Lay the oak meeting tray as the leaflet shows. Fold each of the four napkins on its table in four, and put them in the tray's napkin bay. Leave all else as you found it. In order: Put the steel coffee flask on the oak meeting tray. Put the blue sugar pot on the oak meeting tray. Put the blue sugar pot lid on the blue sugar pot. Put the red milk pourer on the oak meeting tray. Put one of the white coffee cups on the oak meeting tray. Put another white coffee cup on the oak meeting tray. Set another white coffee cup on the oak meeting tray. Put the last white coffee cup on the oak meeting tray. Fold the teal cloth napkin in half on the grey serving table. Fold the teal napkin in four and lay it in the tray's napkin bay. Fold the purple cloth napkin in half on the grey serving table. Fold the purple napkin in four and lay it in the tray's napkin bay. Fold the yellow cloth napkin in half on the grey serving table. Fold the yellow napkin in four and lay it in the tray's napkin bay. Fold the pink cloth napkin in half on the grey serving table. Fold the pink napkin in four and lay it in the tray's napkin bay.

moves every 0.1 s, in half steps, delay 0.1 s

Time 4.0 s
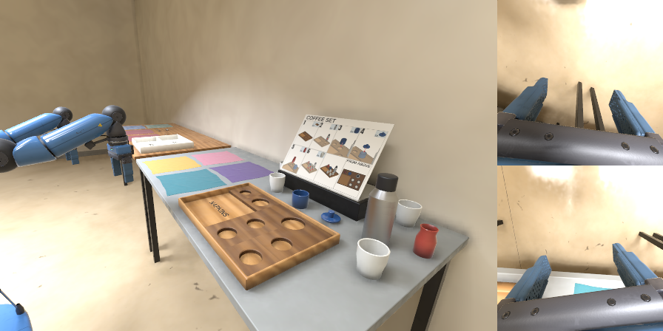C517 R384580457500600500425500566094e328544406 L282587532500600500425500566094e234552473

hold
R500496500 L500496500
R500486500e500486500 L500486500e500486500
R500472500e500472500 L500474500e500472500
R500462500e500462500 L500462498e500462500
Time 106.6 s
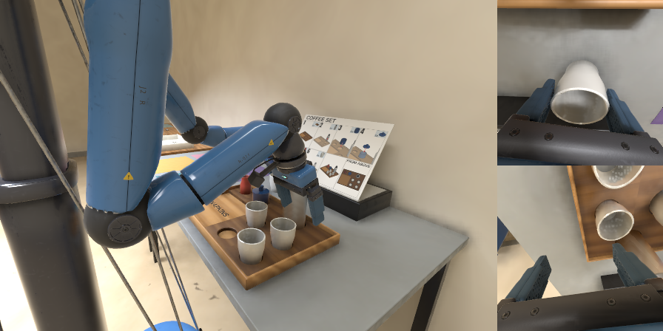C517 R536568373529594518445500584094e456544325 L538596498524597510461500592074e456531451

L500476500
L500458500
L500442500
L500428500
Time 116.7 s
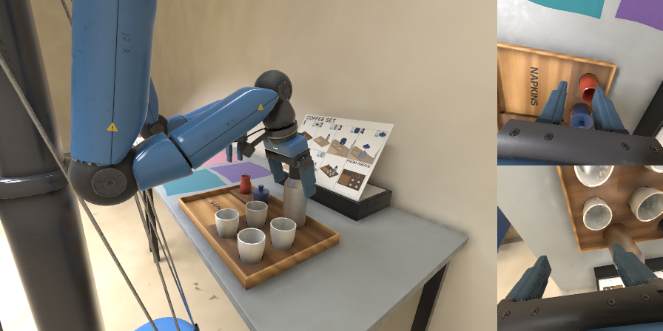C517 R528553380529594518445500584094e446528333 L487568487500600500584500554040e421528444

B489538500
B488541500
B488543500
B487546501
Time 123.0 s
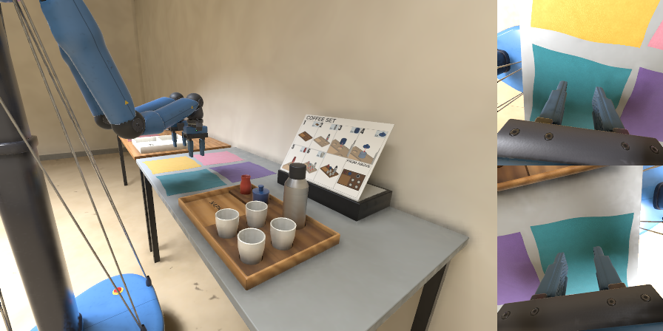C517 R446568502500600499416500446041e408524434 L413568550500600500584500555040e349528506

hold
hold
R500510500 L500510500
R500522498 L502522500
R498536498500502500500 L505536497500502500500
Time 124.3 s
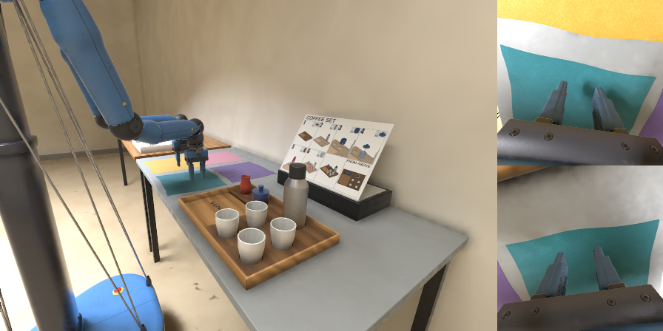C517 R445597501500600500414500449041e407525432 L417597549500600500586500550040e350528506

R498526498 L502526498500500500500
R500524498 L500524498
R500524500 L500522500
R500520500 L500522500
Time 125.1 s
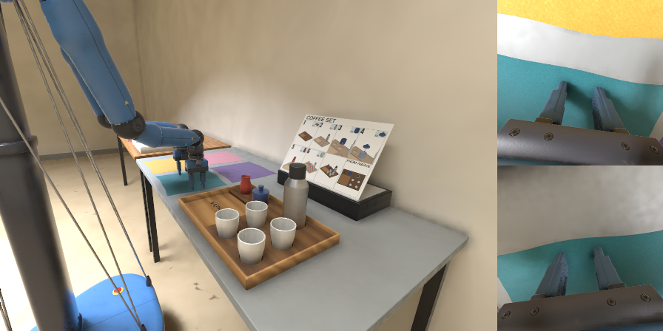C517 R445606500500600500414500449041e408524434 L417606548500600500586500550040e352528507

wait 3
R500502500 L500502500
hold
R500502500 L500502500
R500502500500502500497
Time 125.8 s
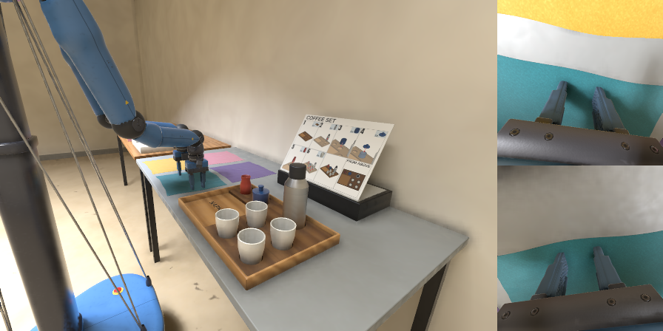C517 R445607500500600500414500449041e408524434 L417607548500600500586500550040e352528507

hold
hold
hold
hold
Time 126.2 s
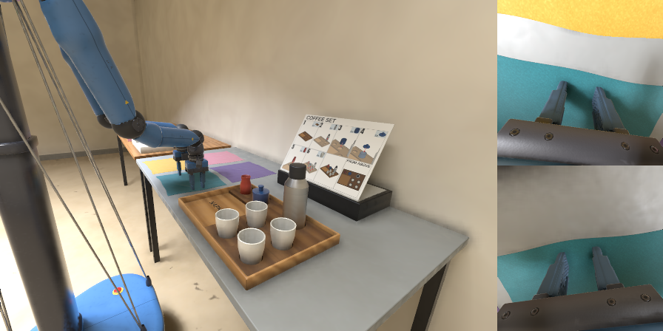C517 R445607500500600500413500450038e408524434 L417607548500600500586500550040e352528507

hold
R500502500500500500496 L500502500500500500494
hold
hold
hold
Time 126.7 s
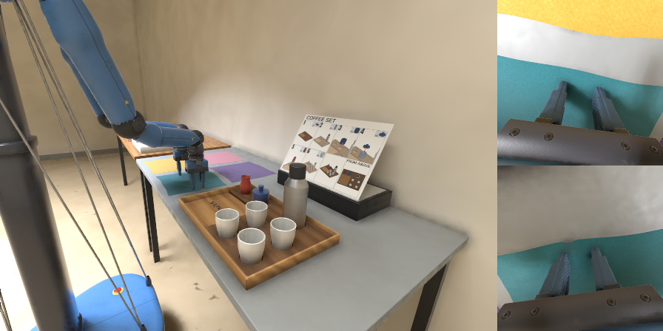C517 R445607500500600500413500450034e408524434 L417607548500600500586500550040e352528507

hold
hold
R500502500500498500494 L500502500500500500494
hold
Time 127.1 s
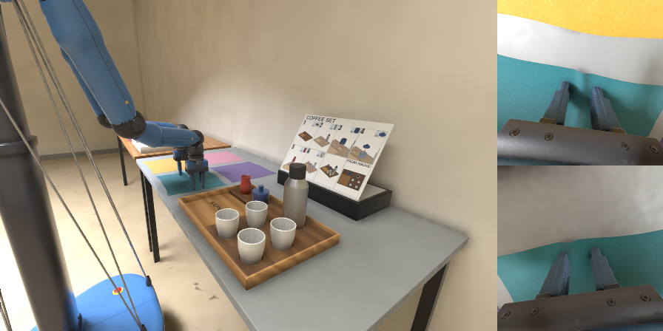C517 R445607500500600500413500450034e408524434 L417607548500600500586500550028e352528507

R500502500500500500500
hold
hold
hold
R500502498500500500494 L500502500500500500494
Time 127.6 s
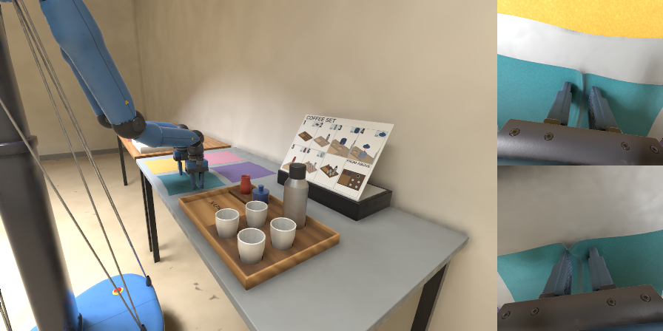C517 R445607500500600500414500450028e408524434 L417607548500600500586500550028e352528507

hold
hold
hold
hold
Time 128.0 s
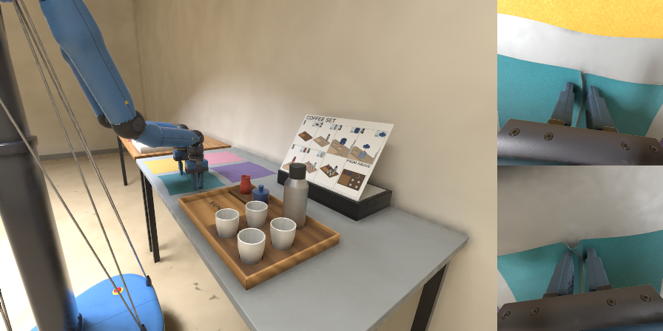C517 R445607500500600500414500450022e408524434 L417607548500600500587500550022e352528507

hold
R500502500
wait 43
R500502500500500500494 L500502500500500500494
hold
hold
hold
hold
hold
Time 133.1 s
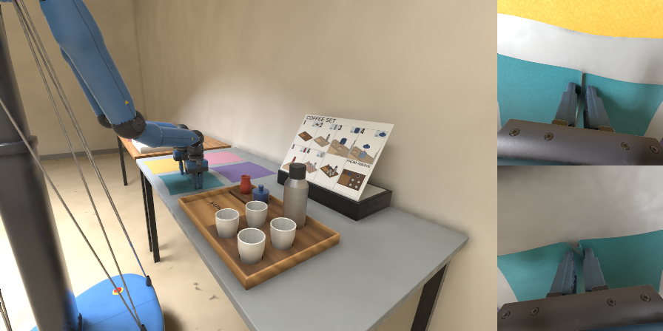C517 R445607500500600500414500450016e408524434 L417607548500600500587500550016e352528507

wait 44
R500502500500500500492 L500502500500500500492
hold
hold
hold
R500502500500500500497
L500502500500500500497
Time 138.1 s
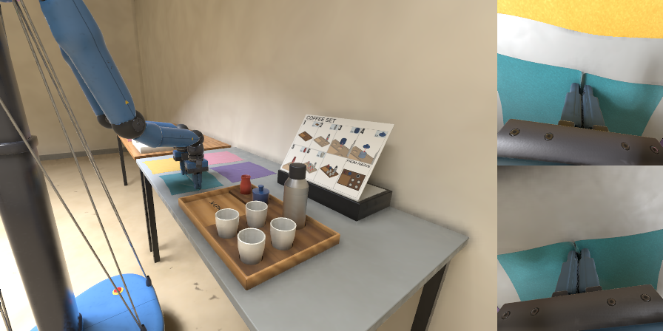C517 R445607501500600500414500450002e408524434 L417607548500600500587500550007e352528507

R500502498500500500505
L498502500500500500506
R500502498500500500495
hold
hold
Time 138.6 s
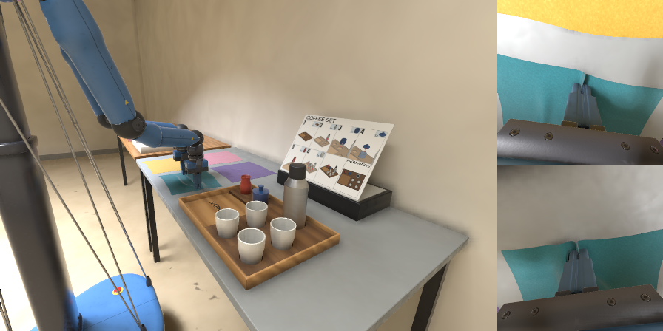C517 R445607501500600500414500450002e408524434 L417607548500600500587500550002e352528507

L500502500500500500495
hold
hold
hold
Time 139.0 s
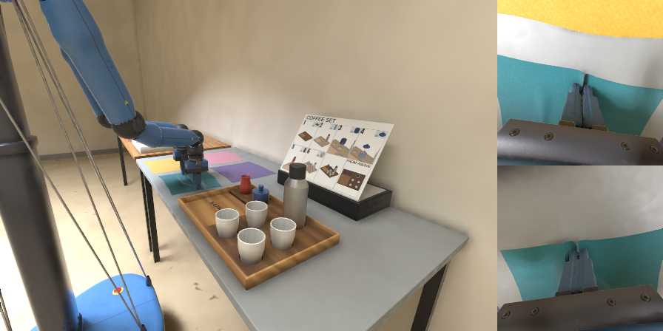C517 R445607500500600500413500450002e408524434 L417607548500600500587500550006e352528507

hold
hold
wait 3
R500494500 L498494500
R500482500 L498482500
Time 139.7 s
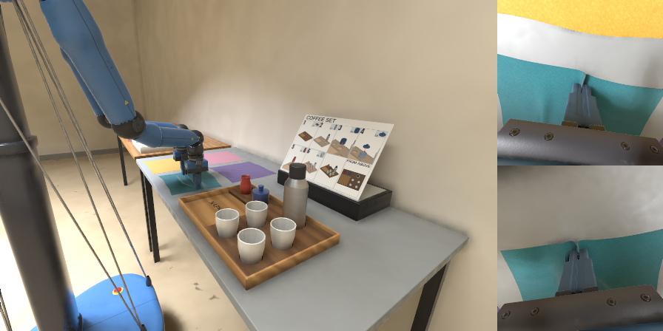C517 R445607500500600500413500450002e408524434 L417607548500600500587500550002e352528507

R500468500 L500466502
R500456500 L500456500
R500446498 L500446498
R500440498 L500440500
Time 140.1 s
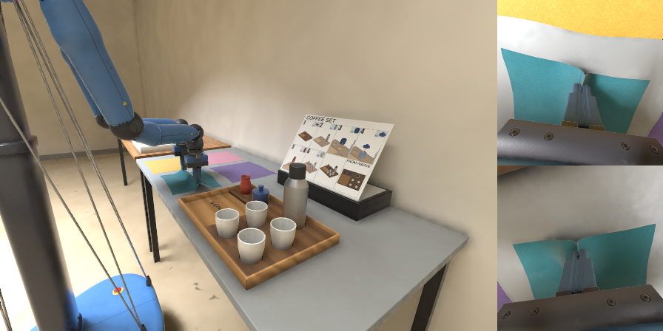C517 R445599501500600500413500450002e407525432 L417599548500600500587499550002e350528506

R500436500 L500436500
R500434500 L500434500
R500436500 L500436500
R500436500 L500436500
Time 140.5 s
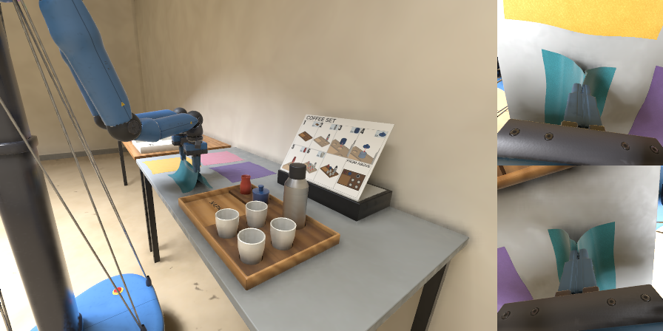C517 R445584500500600500413500450002e406526430 L417584548501600501587499550002e349528505

R502436502498498500500 L498436500
R503440505500494500500 L496440501500496500500
R510458518500486498500 L489458504500486500500
R517478531502478498500 L481478506502476498500
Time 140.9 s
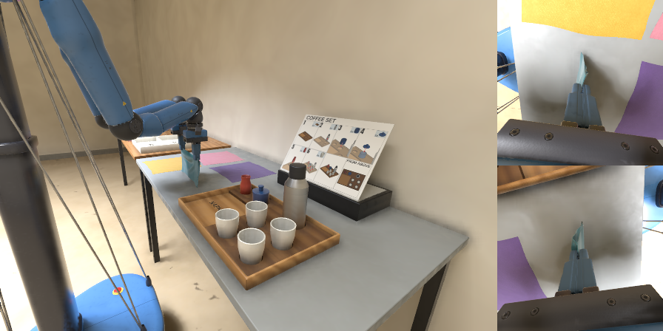C517 R446570502501600500416501445002e408524433 L416570549501600501584499554002e350528506

R521490539502472498500 L475492505503470497500
R521498542503468495500 L474498503503468497500
R520500545505468495500 L476502501503468497500
R518500545505468497500 L476502501503468497500
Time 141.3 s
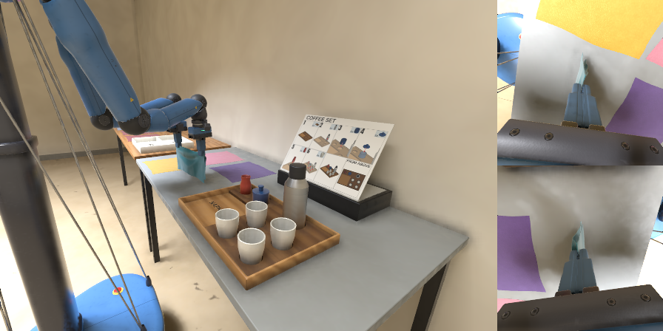C517 R451569512503600503431504428002e411521440 L411569549503600503569496572002e345529503

R516500546503468497500 L477500499503468497500
R514502548503468497500 L479500498503468497500
R515502550505468497500 L481502498503468497500
R513500550505468497500 L483502497505468497500
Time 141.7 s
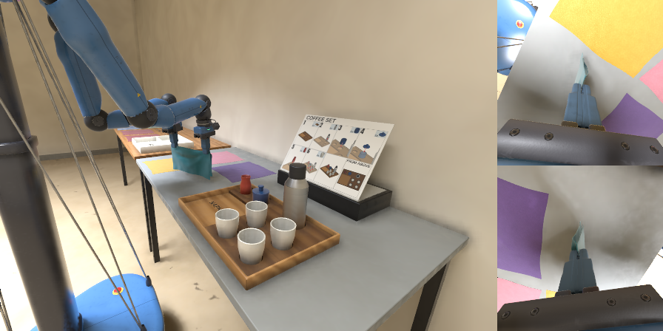C517 R454570521504600506449507415002e414517446 L406569549504600506551493585002e342530501

R511500553505468497500 L485500495506468499500
R509500551506468499500 L486500493504468499500
R507500552506468499500 L486502493504468499500
R505500554506468499500 L489502494506468499500
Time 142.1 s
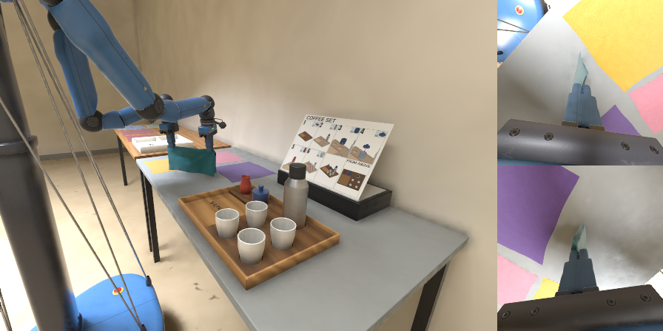C517 R456570532503599510471511405002e417511454 L403570548503599511529489595002e338530498

R503500554506468499500 L492500493506468499500
R502500555506468499500 L494500493504468499500
R501500551506470499500 L494500493504470499500
R499498545504472499500 L496500493504474499500
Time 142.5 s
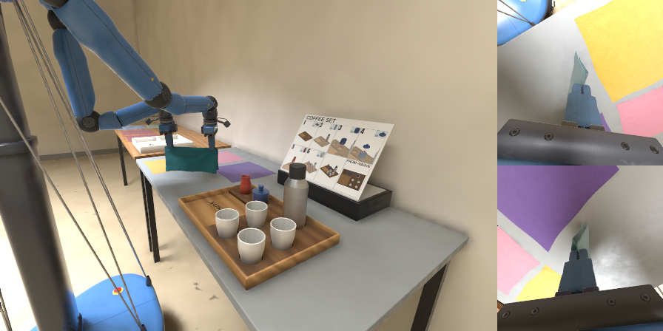C517 R457571546500599515498515401002e422499466 L401570547500599516502484599002e335530496

R497498535504478499500 L499500494502480502500
R499498523504486499500 L499500496502484502500
R500500510 L500500498
R501498504500498500500
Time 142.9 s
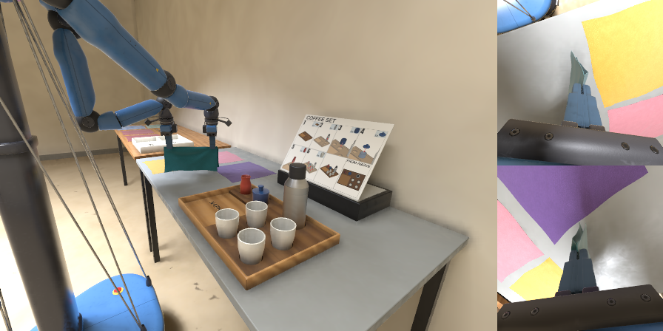C517 R457570551499599517510517402002e424493471 L401570546498598518490482598002e335530496

hold
hold
hold
hold
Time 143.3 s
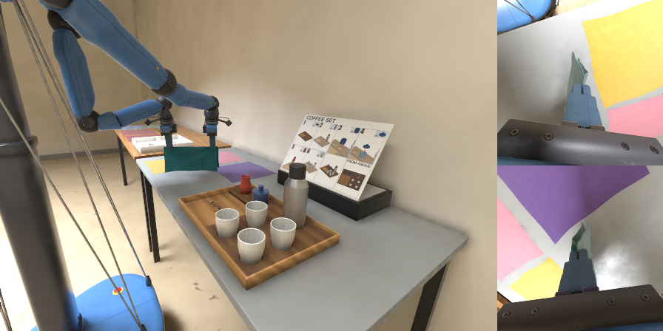C517 R457570551498599517510517402002e424491472 L401570546498598518491482598002e335530496

hold
hold
hold
hold
hold
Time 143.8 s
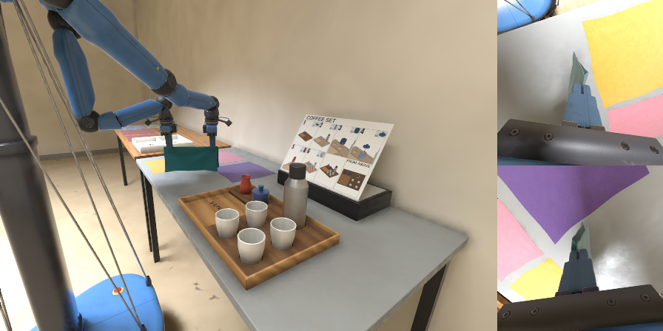C517 R457570551498599517510517402002e424491472 L401570546498598518491482598002e335530496

hold
hold
hold
hold
hold
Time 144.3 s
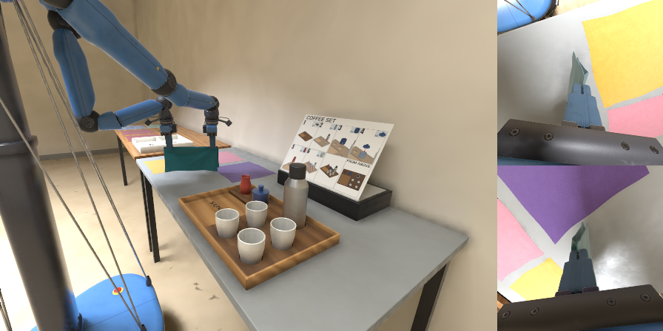C517 R457570551498599517510517402002e424491472 L401570546498598518491482598002e335530496

R500502498 L500500498
R501508494 L499508494
R502514489 L500516490
R503522483502500500500 L503524483
R503530475 L503528475502500500500
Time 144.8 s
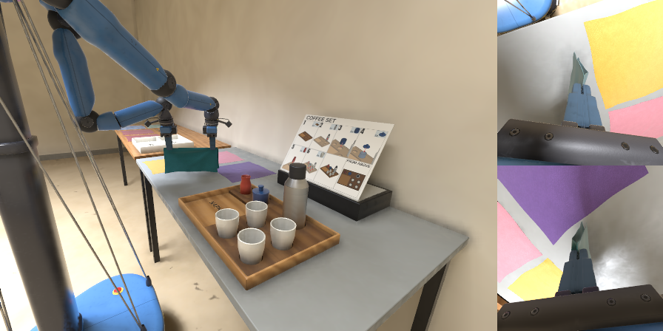C517 R457572550498599517510517402002e424492471 L401572545498598518491482598002e335530496

R503530467506500501500 L501528467504500499500
R504526460510500500500 L501526459508500500500
R505526456510500500500 L503526454511500502500
R505526456511500502500 L503528456513500501500
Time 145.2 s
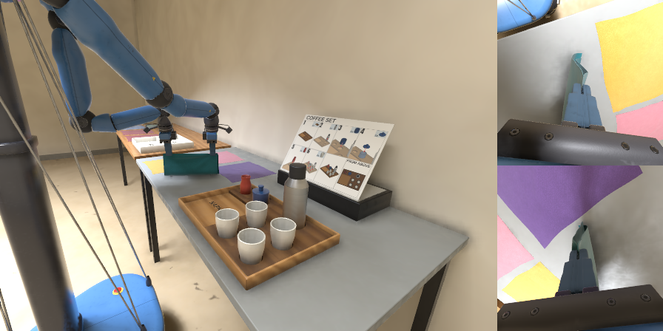C517 R458579542498598522510522403002e421506459 L402579537498597522491477597002e329530493

R503530458513500501500 L503530458512500499500
R504532460513500501500 L504532460510500500500
R504534462513500501500 L504534462511500502500
R504534462513500501500 L504534462513500501500
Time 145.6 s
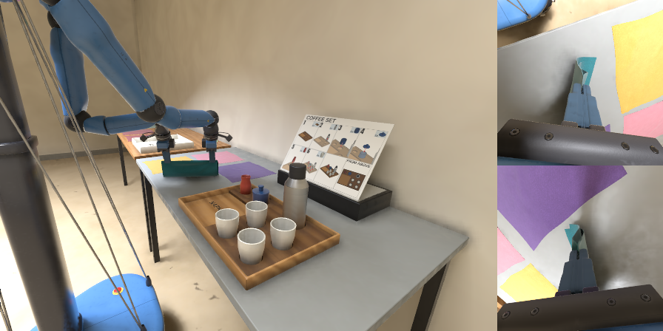C517 R458585534497596529509530405002e419514450 L403585528497595530491470595002e326530493

R504536462513500501500 L504534462513500501500
R504534462515500501500 L502534463513500501500
R504532462514500499500 L502532463513500501500
R505532464512500499500 L503530465510500500500
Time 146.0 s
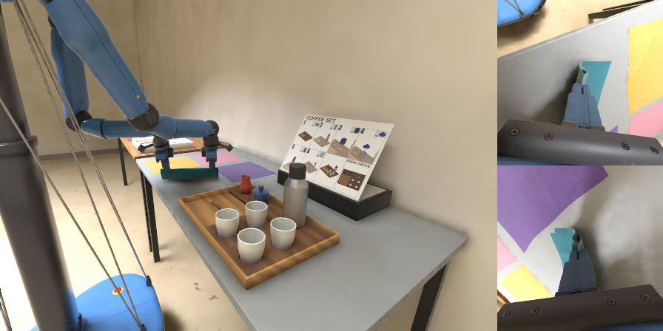C517 R459593526496592539509539408002e417520439 L404593520496592540491460591002e327530495

R504528471510500500500 L503528469508500500500
R503524475506500501500 L503524475506498501500
R503520477506500501500 L501520477506498501500
R501520477506500501500 L501518477506500501500
